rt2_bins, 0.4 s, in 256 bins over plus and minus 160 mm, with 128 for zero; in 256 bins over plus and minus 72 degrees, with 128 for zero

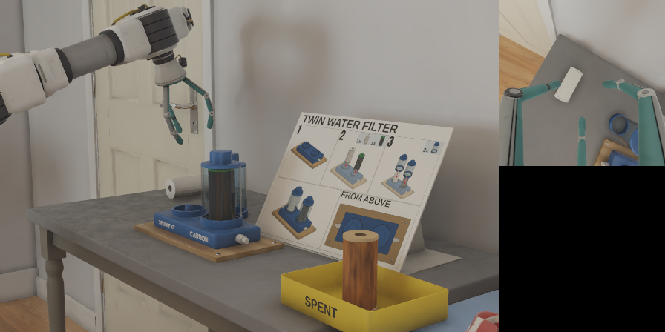R 733 61 186, 35 -3 -94, -10 -100 0, 97, tips 0 -55 199, 47 27 199, -48 28 199. Camera -491 -1642 444, 63 75 -17, 76 -65 -1

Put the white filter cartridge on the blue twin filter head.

0 131 139 89 128 128 129 113 128 128 128 128 128 128 128 128 128
